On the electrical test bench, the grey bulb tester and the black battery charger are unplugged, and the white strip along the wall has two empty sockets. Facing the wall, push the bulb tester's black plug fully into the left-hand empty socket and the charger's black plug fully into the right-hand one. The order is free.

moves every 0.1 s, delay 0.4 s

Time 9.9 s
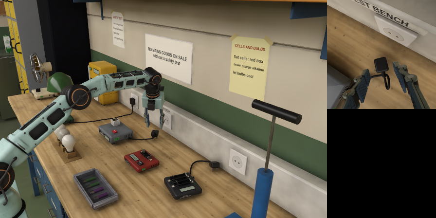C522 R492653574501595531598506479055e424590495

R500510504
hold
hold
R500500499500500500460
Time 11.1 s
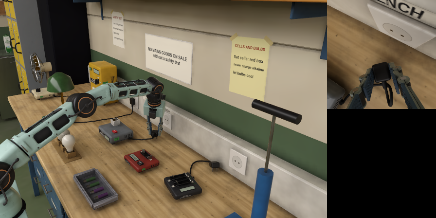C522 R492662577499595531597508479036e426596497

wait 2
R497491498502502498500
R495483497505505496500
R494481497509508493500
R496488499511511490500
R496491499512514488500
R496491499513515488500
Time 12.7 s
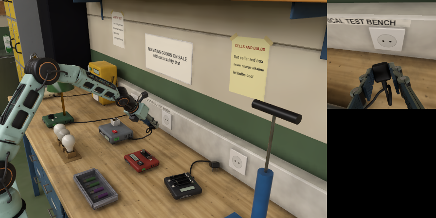C522 R488651576551566556579491439035e400559482

R500502503518507484500
R499503503519507484500
R500503502517506486500
R500503501513505488500
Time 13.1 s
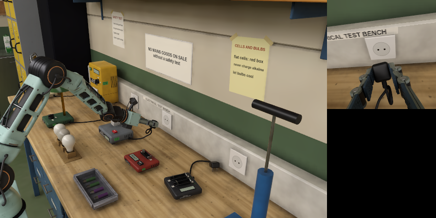C522 R487651575571540558566492425035e410562480

R500502501508503492500
hold
R501499500501500499500
hold
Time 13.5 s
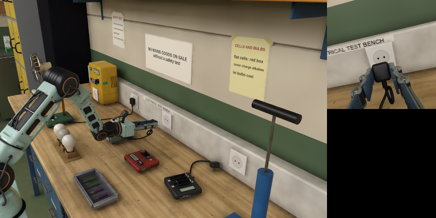C522 R487652576582508557557499418035e416575490

hold
R505499503500499500500
R513496508501497500500
R519494511502496501500e515504491
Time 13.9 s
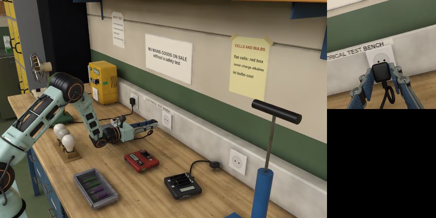C522 R487652576583501555555500417035e417577492

R520493512502495501500e520505486
R515493508e516504488
R508496503e507502494
hold
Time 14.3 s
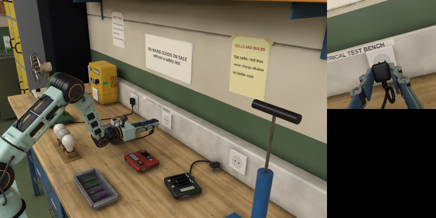C522 R490651578582501558558501418035e420578490

hold
R501499501501500499505
R504499503500501499500
R507500505
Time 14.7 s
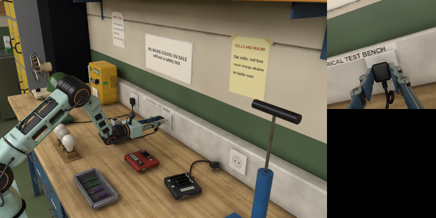C522 R495650581579501561561503421035e424579487

R507500505
R507501504500501499508
R505502503
R503506502
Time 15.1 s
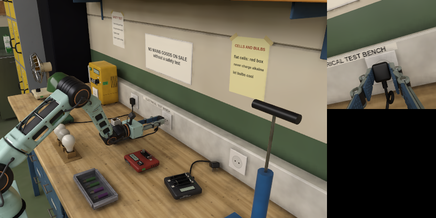C522 R496650582580501560560502420036e424580487

R502509501
R502511501
R502511501498500501500
hold
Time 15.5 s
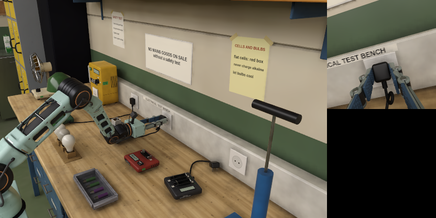C522 R498650583580500560560502420036e425582489

hold
hold
R501506501
R501508501
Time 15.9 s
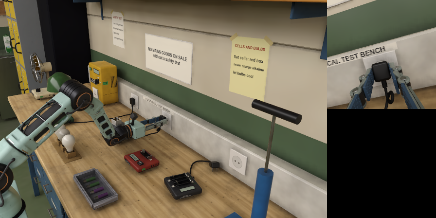C522 R498652583580499560560501420036e425584489

R501510501498500501500
R501510501498500501500
R501505502500502501500
R501503503501505501500
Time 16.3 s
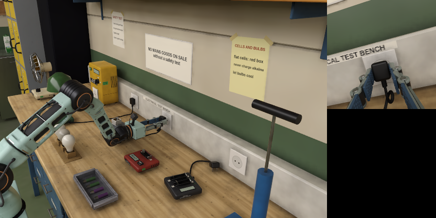C522 R499652583580499559560501420036e425584490

R501502502500504500490
hold
hold
hold
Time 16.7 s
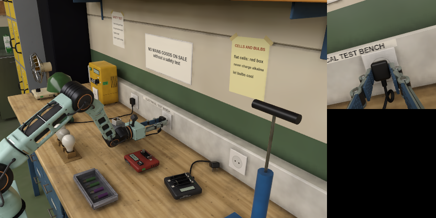C522 R499653584582499557557501418036e425586491

hold
hold
R505502503500500500500
R509502506500500499500
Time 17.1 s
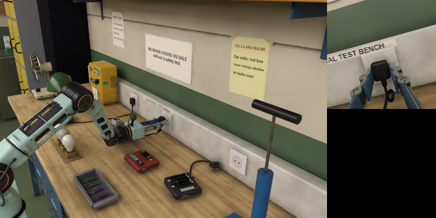C522 R499653584583498556556501417035e425586492

R512501508
R514501509501499498500
R518501512501499497500
R521501514
R519501513502499496500
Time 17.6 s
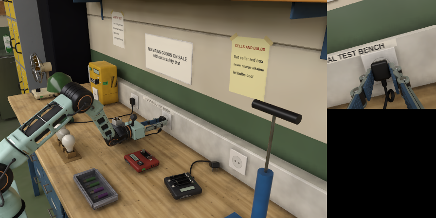C522 R499653584583498556556501417035e425587492

hold
R508500506
R504500503
R501500501
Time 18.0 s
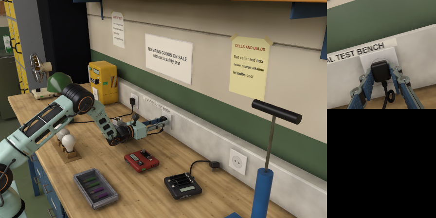C522 R502653586582499557557501418035e426588492

R498500498
hold
R497500498
hold
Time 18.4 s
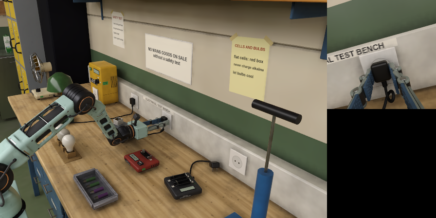C522 R502653586582499557557501418035e426588492

hold
R499500499501500497500
R500500500500500499510
R500500500500500499507
R500500500500500499500
hold
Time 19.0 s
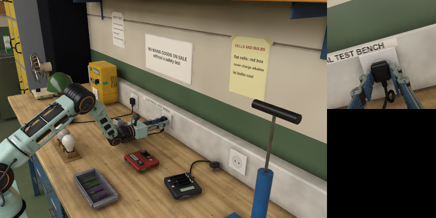C522 R502653586582499557557501418035e426588491

hold
hold
R500499499497500504500
R499498498494501508503e492481494
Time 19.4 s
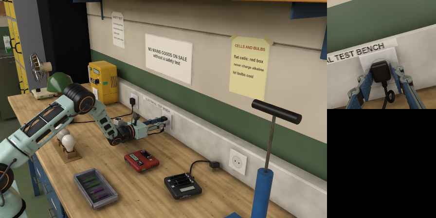C522 R502653586582499557557501418042e426588491

R498496497494501510500
R497498499493500511504
R498498498493501511500
R498498498494501509500
R498498499497500505500
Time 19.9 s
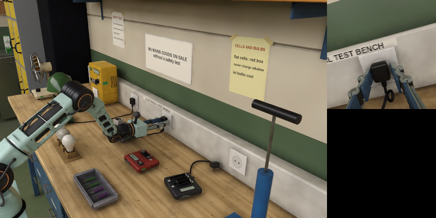C522 R502652585583508556556500417044e424581489

R500499500
hold
R500501500499500500460
R500500500500500500460
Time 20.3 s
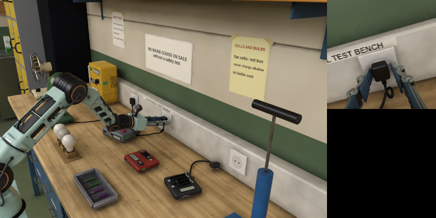C522 R500652585580525554555501417046e421575486

R500500500500500500460
R501500499500500500464
hold
hold
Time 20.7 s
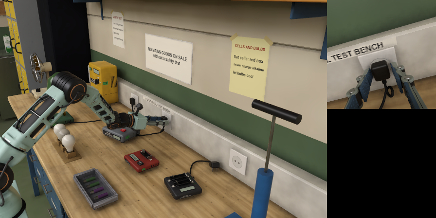C522 R500652585580526554555501417039e421575486

hold
R504501501
R507501503500500499500
R510502505501500499500
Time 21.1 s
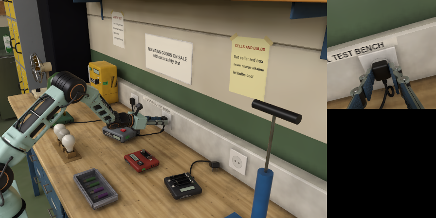C522 R500652585580526554556501417035e421575486

R513502507501501499500
R512502507
R512502506500500499500
R509501504
R506501502
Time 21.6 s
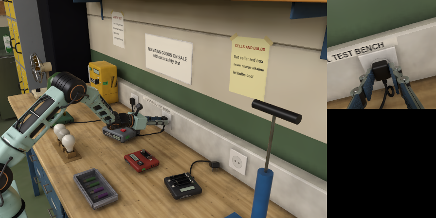C522 R501652585580525554556501417035e421576487

R502500499
R499500497
R498500497
hold
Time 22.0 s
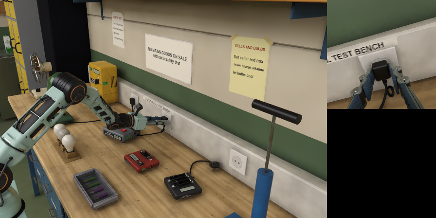C522 R501652585581524554555501417035e421576487

hold
R498500497500500500512
hold
hold
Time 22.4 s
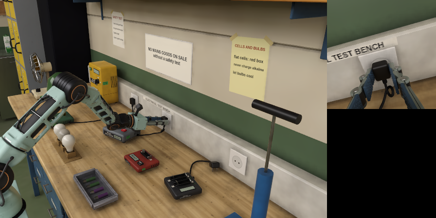C522 R501652585581524554556501417035e421576486

hold
R495497498500500500504
R486491491
R484486479503503503503
R490485465507509509500
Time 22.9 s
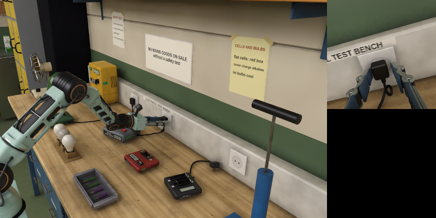C522 R500652584581524554556501417047e421575486

R499487455510514514500
R506489451512517517500e486475475
R512491449513519518500
R513492449514519519500
